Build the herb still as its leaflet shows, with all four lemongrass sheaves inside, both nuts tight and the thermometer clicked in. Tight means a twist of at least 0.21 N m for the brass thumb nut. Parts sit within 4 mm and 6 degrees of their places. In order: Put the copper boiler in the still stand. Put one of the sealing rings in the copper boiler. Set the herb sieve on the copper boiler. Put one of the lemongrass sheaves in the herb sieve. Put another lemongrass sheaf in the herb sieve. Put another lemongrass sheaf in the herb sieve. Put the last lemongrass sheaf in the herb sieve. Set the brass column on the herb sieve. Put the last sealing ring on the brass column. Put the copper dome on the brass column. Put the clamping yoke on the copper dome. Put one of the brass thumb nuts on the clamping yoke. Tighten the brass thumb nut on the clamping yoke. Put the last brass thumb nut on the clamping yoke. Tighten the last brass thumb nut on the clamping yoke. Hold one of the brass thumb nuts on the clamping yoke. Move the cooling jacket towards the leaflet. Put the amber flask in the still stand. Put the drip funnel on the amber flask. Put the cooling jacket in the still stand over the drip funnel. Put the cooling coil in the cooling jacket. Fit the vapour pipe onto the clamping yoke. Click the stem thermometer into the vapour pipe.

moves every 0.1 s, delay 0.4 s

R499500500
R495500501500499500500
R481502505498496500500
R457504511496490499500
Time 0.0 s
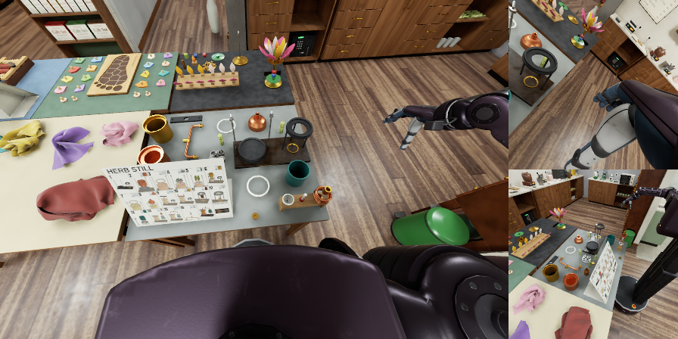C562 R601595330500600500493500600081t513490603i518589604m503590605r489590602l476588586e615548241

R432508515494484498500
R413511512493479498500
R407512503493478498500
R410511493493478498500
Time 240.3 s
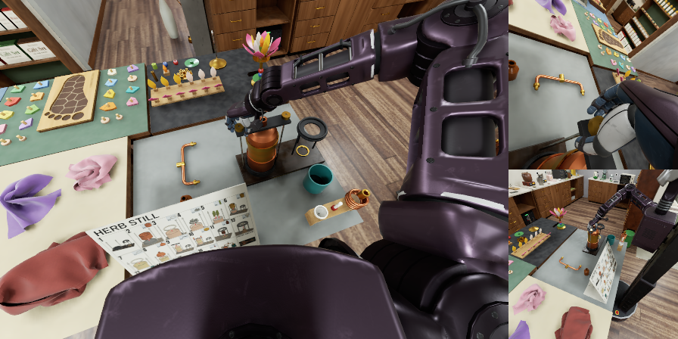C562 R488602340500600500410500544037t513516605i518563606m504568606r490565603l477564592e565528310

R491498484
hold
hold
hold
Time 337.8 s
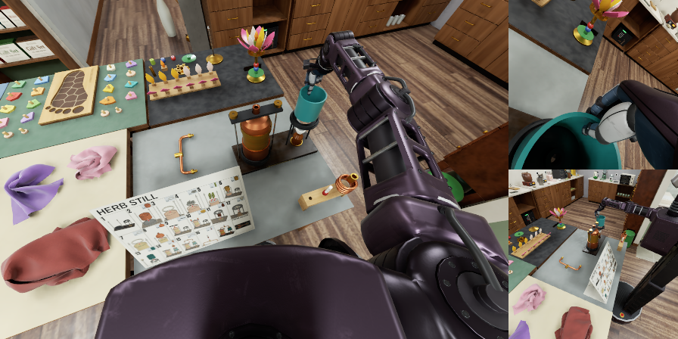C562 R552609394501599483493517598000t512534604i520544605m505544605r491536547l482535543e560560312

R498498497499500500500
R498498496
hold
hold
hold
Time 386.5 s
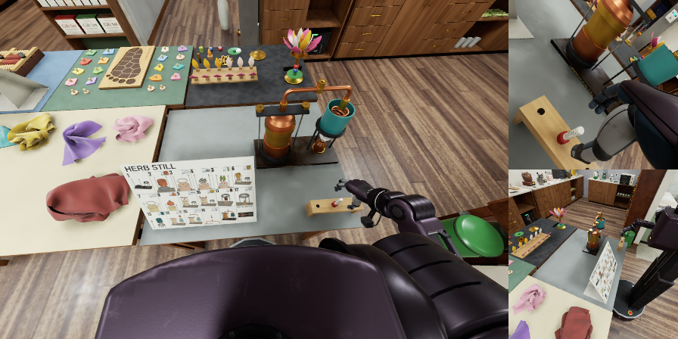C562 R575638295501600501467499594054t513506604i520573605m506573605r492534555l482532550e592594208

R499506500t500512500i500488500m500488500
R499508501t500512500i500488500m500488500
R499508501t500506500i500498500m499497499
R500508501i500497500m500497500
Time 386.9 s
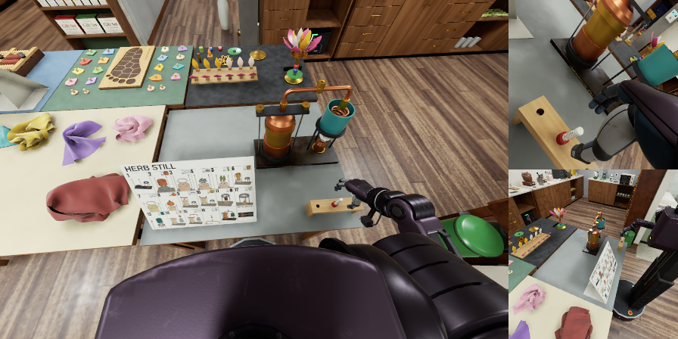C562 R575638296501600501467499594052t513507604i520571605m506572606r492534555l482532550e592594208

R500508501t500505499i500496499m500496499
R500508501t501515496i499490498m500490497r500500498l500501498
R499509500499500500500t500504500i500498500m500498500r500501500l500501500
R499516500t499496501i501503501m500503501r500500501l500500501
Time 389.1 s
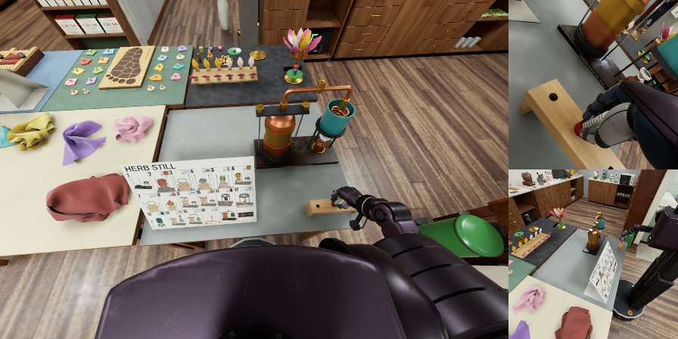C562 R576653296500600500467500594008t513529605i520549605m506550605r492534556l482533550e589598209

Rt501513496i499498498m499495498r500500497l501500498
R499498501t501511497
R499494501i499496499m500494498r500500497l500500498
R499487501t501508498l500500498
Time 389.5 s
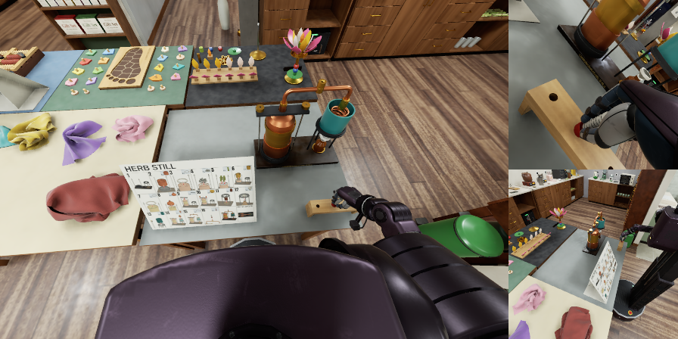C562 R576653296500600500467500594005t512530605i520546605m505549605r492534556l482533550e589598209

R499478500i499495498r500500498
R499479500r500500498l500500498
R499489500
Rt501510497i499497499r500500498l500501498
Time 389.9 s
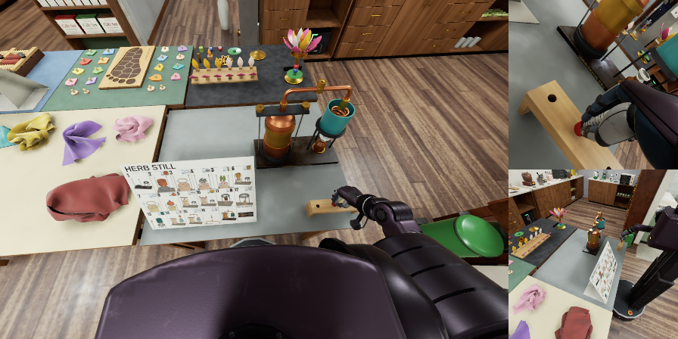C562 R576650296500600500467500594004t513531605i520547606m505549606r492534552l482533547e589597209

hold
hold
R494483515500499500500t500509497r500501499l500501499e505503514
R490467529501497499500
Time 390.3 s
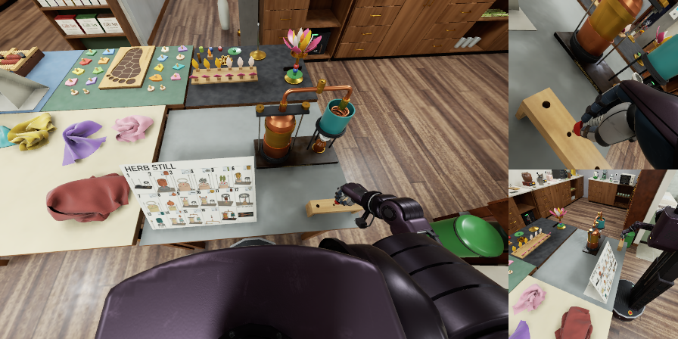C562 R576645296500600500467500594004t513531605i521546605m505549606r492533550l482533545e591595209

R488460535501496499500
R487460535500496499500
R487460535500497500500r499501499
R488459535501497500500e524476548
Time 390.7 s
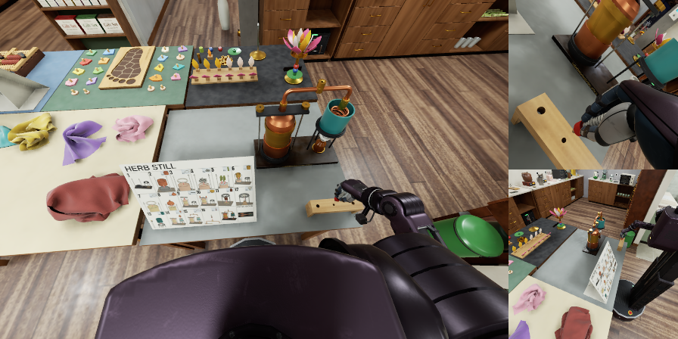C562 R574638302501600501465500594004t513531605i520546605m505549606r492534549l482535544e593596215

R488459535501496500500e528462548
R487461534501496500500e524458547
R487460534501496500500t500511496i498495498m500493496r500501499e514465546
R487459534501496500500t500512496e507469544
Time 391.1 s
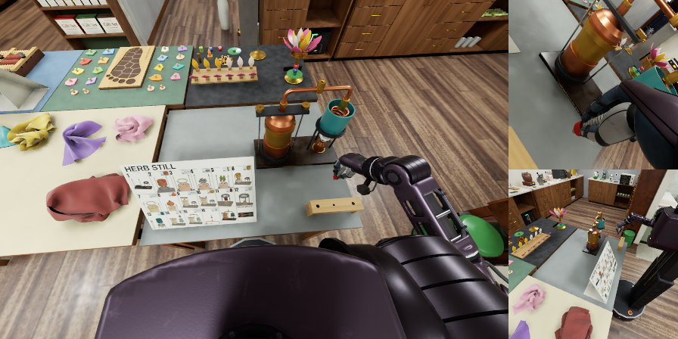C562 R569622316502600501461500592004t513531605i520546605m505549606r491535548l482535543e602591234

R487460534501497500500i498494498l500500499e501475542
R488460535501497500500e495483542
R488460535501497500500e490487542
R487459534502496500500t501511496i499496498m499493497e487486541
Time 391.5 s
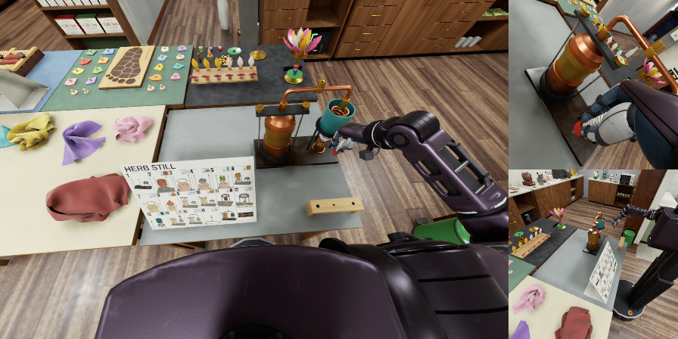C562 R564605330503600502455500589004t513531605i520546605m505549605r491536547l482535543e609575253

R486458534502496500500t500509497i499497499m500494498e485481541
R486458534502496499500e484477539
R487458534502496499500t500511496i499495498m500493497e483474536
R488459534t501512496i499494498e483469532
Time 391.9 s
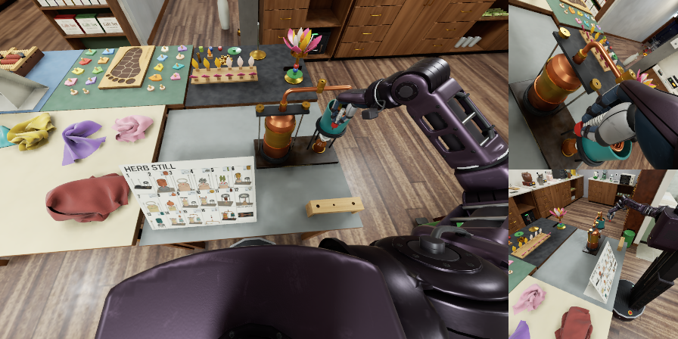C562 R560589344503600502451499587004t512531605i520546605m505549605r491536547l481535543e605569271

R488461533501497500500m499492496e481468530
R488468531502497499500e480469527
R490489524502497499500e487483515
R494510514e496496504
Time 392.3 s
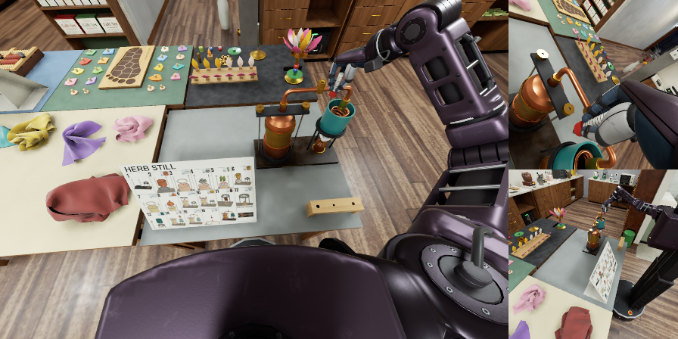C562 R555572358504600504447499585004t512531605i520546605m505549606r491536547l481535542e598558287

R498514505e501502499
Rt500510496i499496498m500493497
Rt500509497m500494497
R498499499i499497499
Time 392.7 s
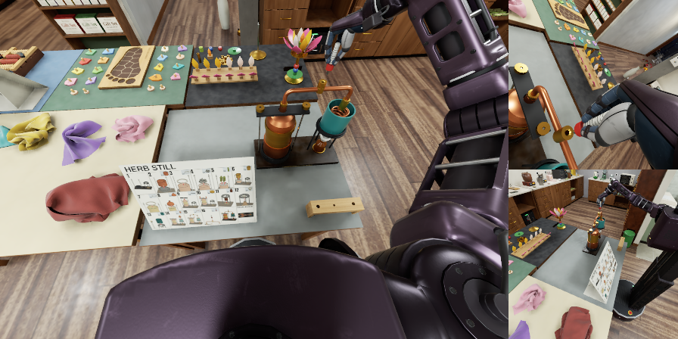C562 R552565368504600505443499582004t512531605i520546605m505549605r491536547l481535542e592550294

hold
R499501498500500503500
R500502497499500505500e505500495
R500505497
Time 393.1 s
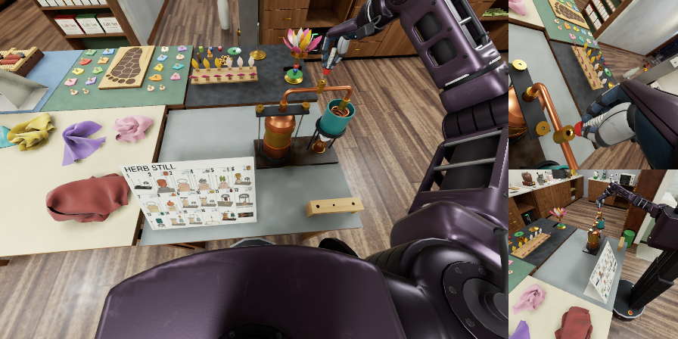C562 R552568369504600505444498583004t512531604i520546605m505549605r491536547l481535542e592550294

R499507498e504498496
R498508499
R499507500
R499509499
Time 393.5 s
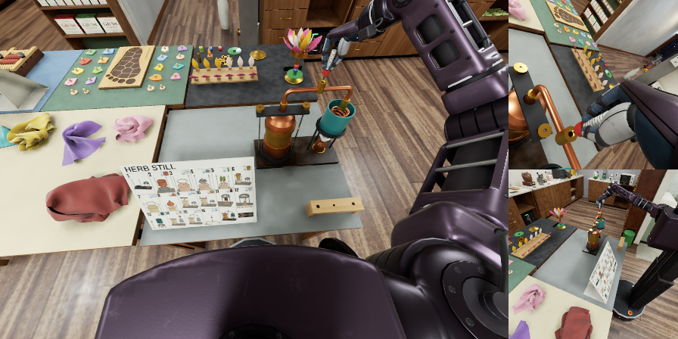C562 R552569369500600504444496583004t512531604i520546605m505549605r491536547l481535542e593551293

R499509499
R500510500t500510497i499496499
R500510500500500500500t501511496i499495498m500493497
R500509500t501512496
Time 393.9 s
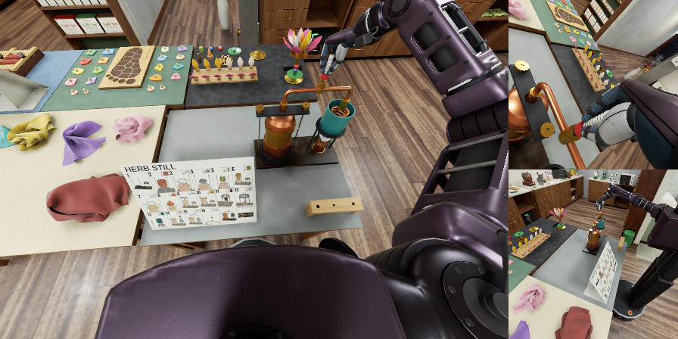C562 R552573369500600504444496583004t512531604i520546605m505549605r491536547l481535542e594551293

R500508500
hold
hold
R499499500500500500500
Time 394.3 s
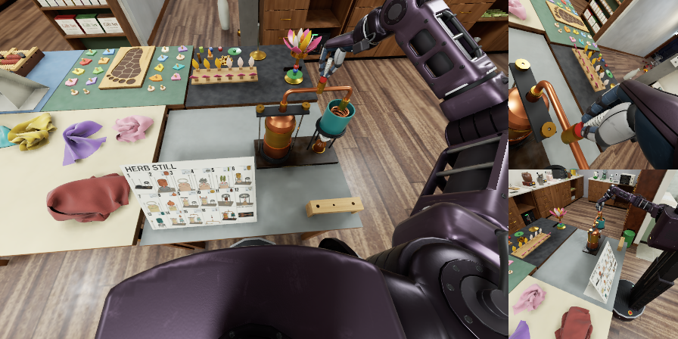C562 R552575369499600505444495582004t512531604i520546605m505549605r491536547l481535542e595552293

R498494499
R498494499
R498495499
hold
hold
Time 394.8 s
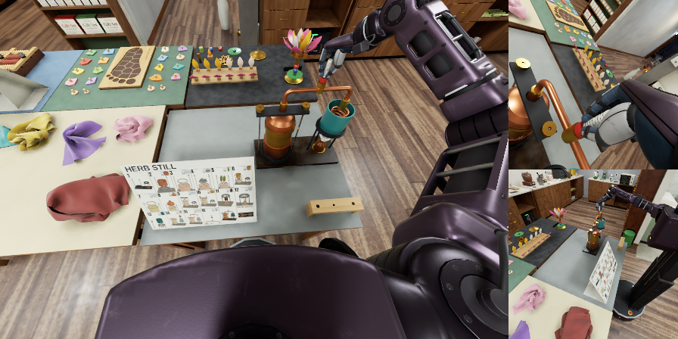C562 R552575369499600505444495582004t512531604i520546605m506549605r491536547l481535542e595552292

hold
R499501499
R498504500
hold
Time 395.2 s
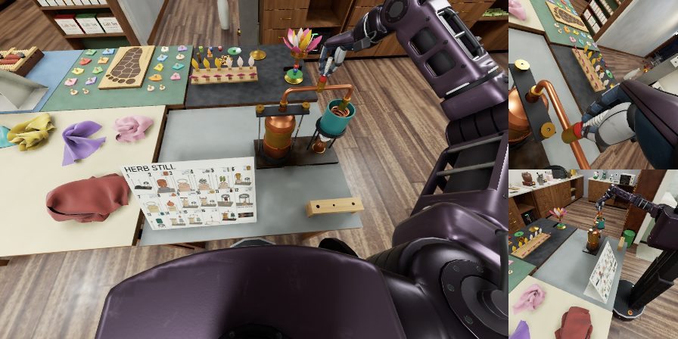C562 R551574369499600505444495582004t512531604i520546605m506549605r491536547l481535542e594552292

hold
hold
hold
hold
Rt501509498i499496499m499494498
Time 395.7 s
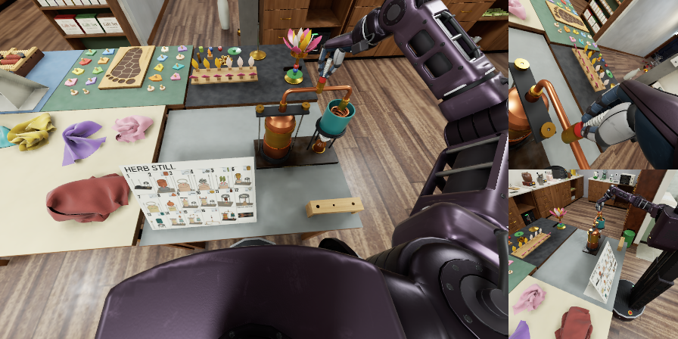C562 R551575369499600505444495582004t512531605i520546605m505549605r491536547l481535542e594552292

Rt500503499i500499499m500498499
Rt500499500i500501500m500501500
R499500499t500497500i500504500m501503500
Rt500495500i500505500m500505500
Rt500490499i500512500m500511499r500499504l500499503
Rm500507500r500499503
Rt501495500i500506500r500498506l501498505
Rr500500503l501500502
Rr500500503l500500501
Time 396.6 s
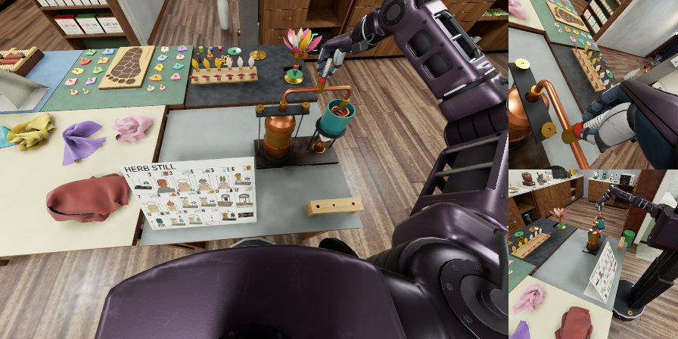C562 R551575369499600505444495582013t512526605i520550605m506553605r491536547l481535543e594552292

Rr500500502l500500501
Rr500499503
Rr500500502
Rr500500501l500500501
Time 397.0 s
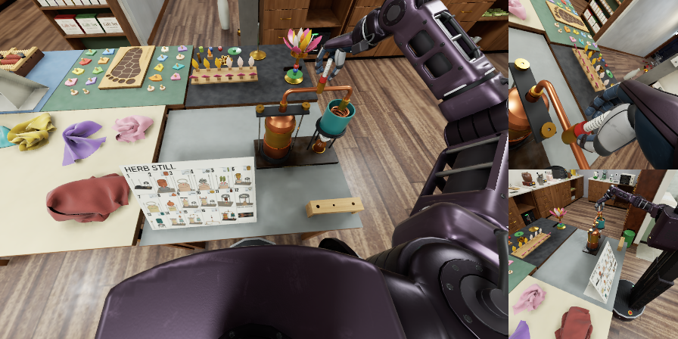C562 R551575369499600505444495582027t513520604i520558605m506559605r491534552l482533547e594552292

Rl500500501
hold
Rl501500501
R499499498
R499499497
R499499497
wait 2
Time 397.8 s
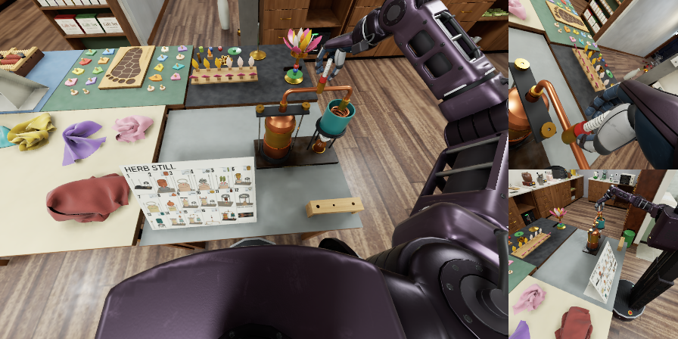C562 R551575369499600505444495582027t513520605i520558605m506559605r491534555l482533549e594552292

R498477499t500497500i500504500m500503500
R500456497t500485500i500516500m500515500
R506451490t500474500i500526500m500526500
R515460480t500475499i500524500m499526500
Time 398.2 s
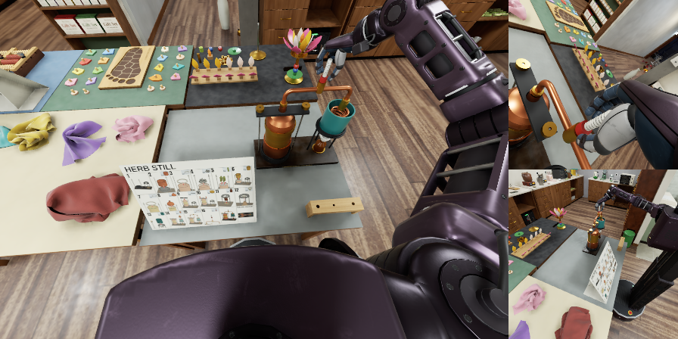C562 R551575369499600505444495582027t513520605i520558605m506559605r491534555l482533550e595552292

R527477470t500484498i499514499e525473468
R534494463i500506499e533475454
R537503460e531491452
R534506462i500501500
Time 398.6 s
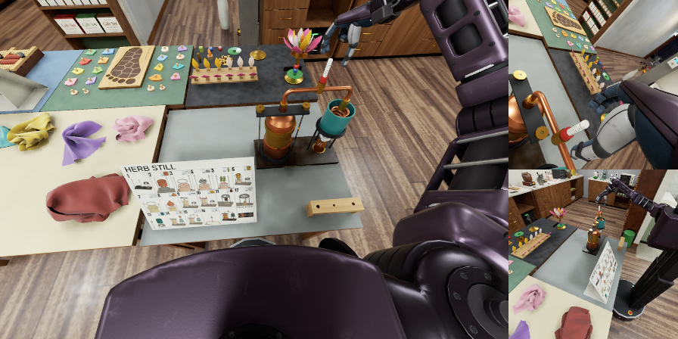C562 R555558365499600505444495582074t513496605i520583606m506583606r491534555l482533550e595546291

R528507467
R523506473
R513503484
hold
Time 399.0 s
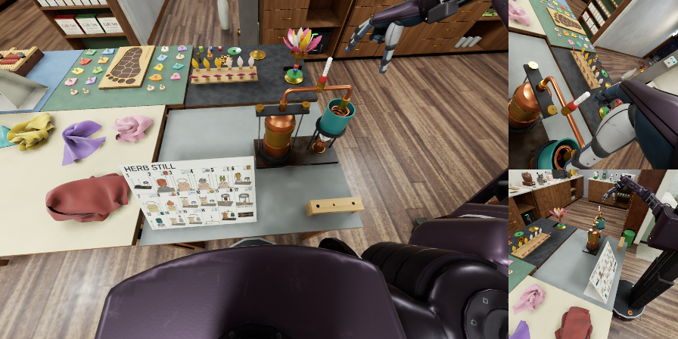C562 R569557350499600506444495582081t513490603i520589604m505590606r491534555l482533550e607540274

hold
hold
hold
hold
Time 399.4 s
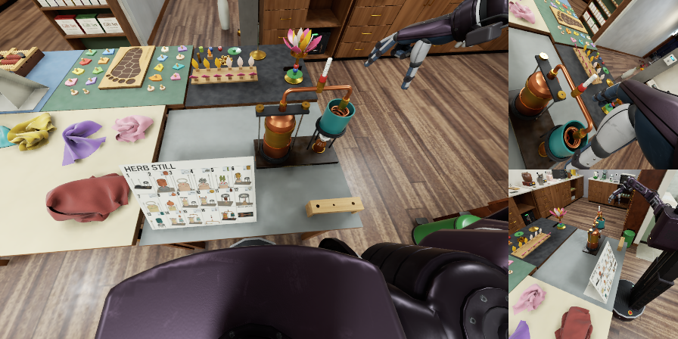C562 R575558343499600506444495583081t513490603i520588605m505590606r491534555l482533550e611542265

hold
hold
hold
hold
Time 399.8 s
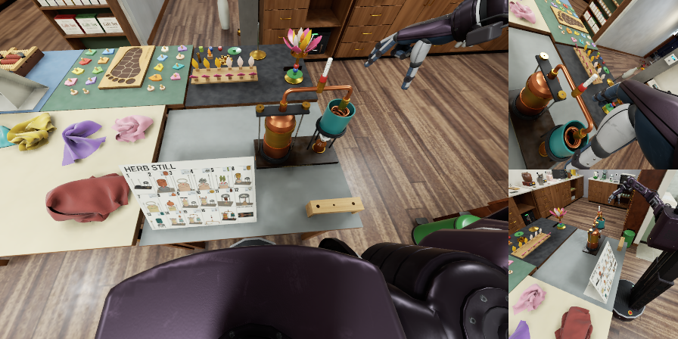C562 R575558343499600505444495582081t513490603i520588605m505590606r491534555l482533550e611542265

hold
hold
hold
hold
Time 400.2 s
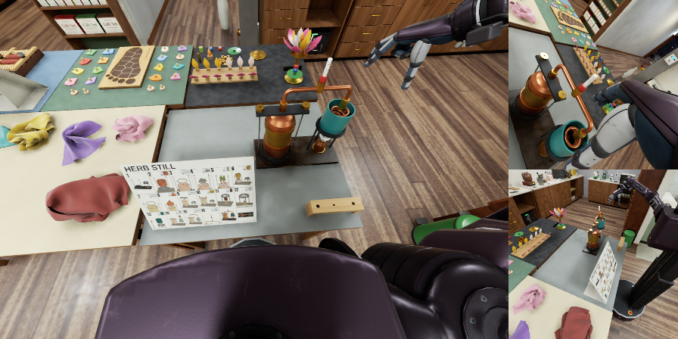C562 R575558343499600505444495582081t513490603i520588605m505590606r491534555l482533550e611542265

hold
hold
hold
hold
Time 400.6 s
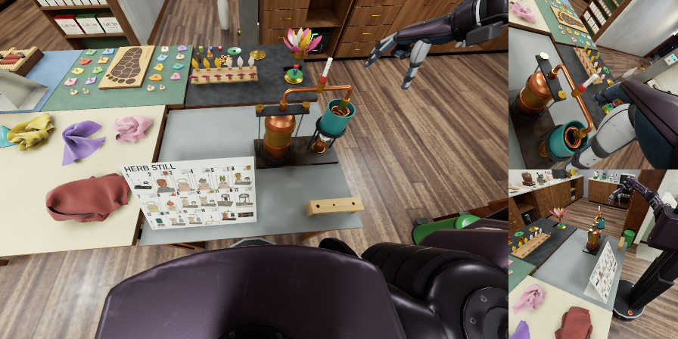C562 R575558343499600505444495582081t513490603i520588605m505590606r491534555l482533550e611542265

done
